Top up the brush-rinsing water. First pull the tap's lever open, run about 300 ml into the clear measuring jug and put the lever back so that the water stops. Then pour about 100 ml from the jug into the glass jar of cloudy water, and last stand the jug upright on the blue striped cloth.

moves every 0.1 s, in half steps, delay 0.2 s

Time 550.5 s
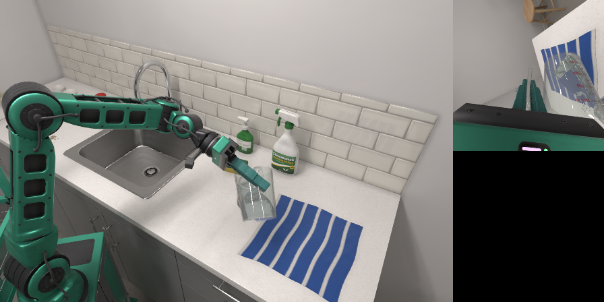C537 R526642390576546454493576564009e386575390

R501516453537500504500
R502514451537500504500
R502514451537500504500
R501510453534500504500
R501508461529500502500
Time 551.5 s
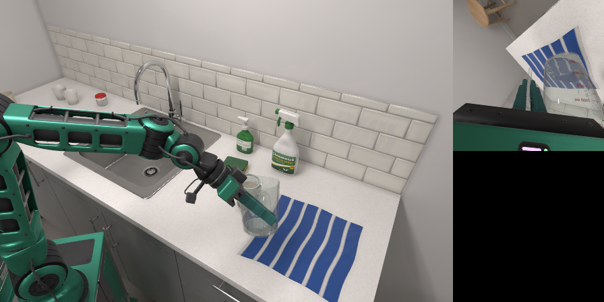C537 R528649373573565480490539591009e378570369

hold
R497496502
R496496500503500501500
hold
R500496500
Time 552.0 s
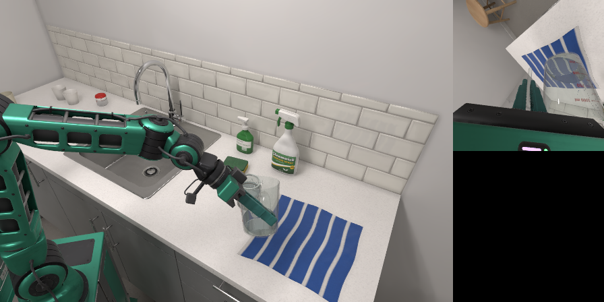C537 R528649373573565480490539592009e378570369

R511502499507500501500
R527508499513500502500
R551516496518500504500
R576524496526500506500
R593532493532500505500
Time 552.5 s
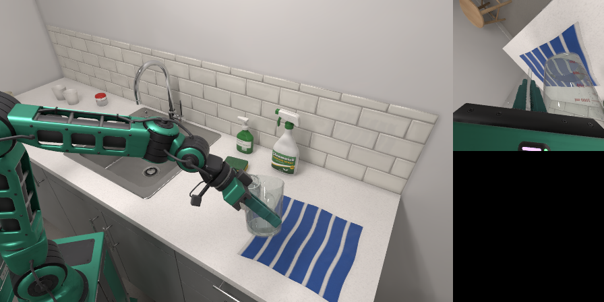C537 R537652373572569486489530595009e383571371

R602534493534500504500
R603536495535500501500
R597542493534500499500
R575556494527498499500
R553570496518498499500
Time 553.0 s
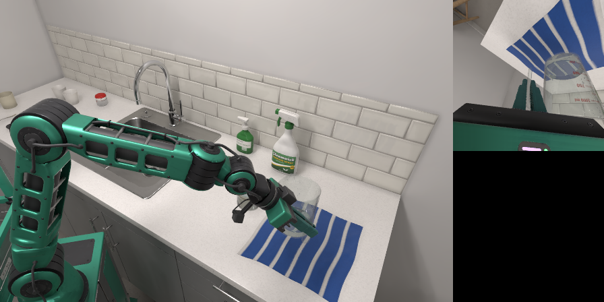C537 R562662372570571506489501599009e409579374

R523572501
R504562500505500497500
R497544502
R496530500500500500517
R497514502
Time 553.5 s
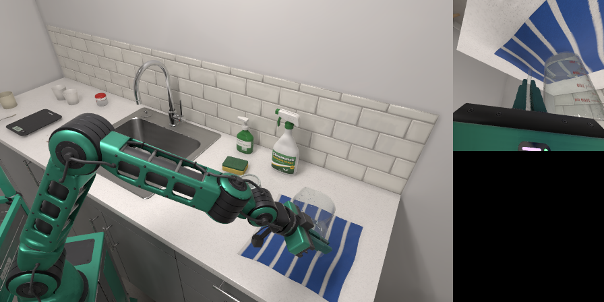C537 R568678371571570510489496599009e421585373

hold
hold
hold
hold
R490490499
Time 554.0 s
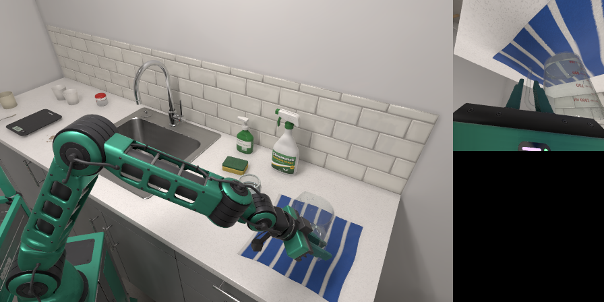C537 R568680371570571510489497599026e422586374

R480480497
R465464495
R452452493500500500506
R444438490
R442432491501500502525
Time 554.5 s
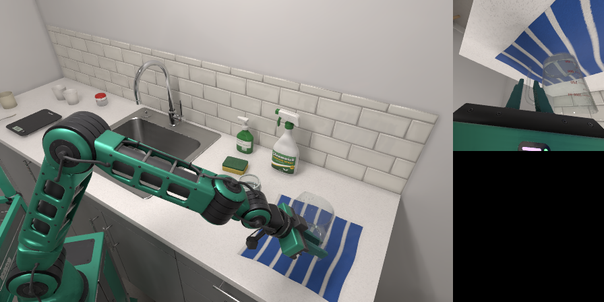C537 R561674370570570510489497599026e415582372

R442422491
R442418491500500500539
R447418491
R455430493500500500505
R468450495
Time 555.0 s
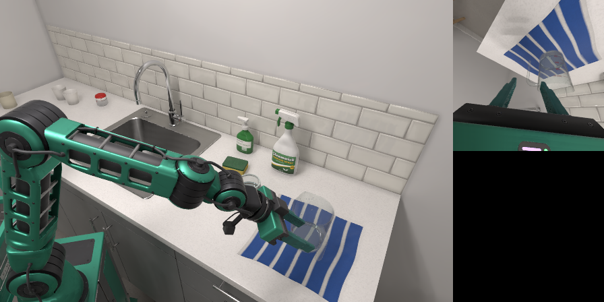C537 R547655368570570511489496599065e397574368

R478468498
R490486499
hold
hold
hold
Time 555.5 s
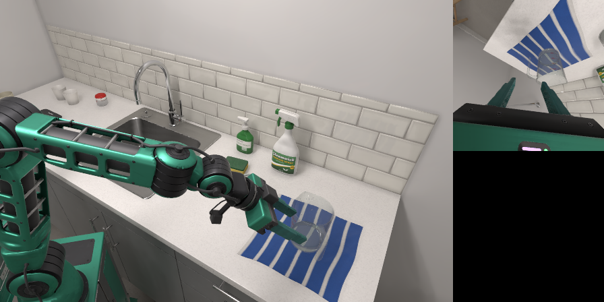C537 R543648368570570511489496599070e391572366

hold
hold
hold
hold
hold
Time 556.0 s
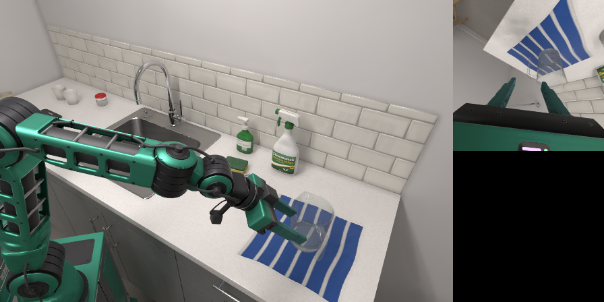C537 R543648368570570511489496599070e391572366

hold
hold
hold
hold
hold
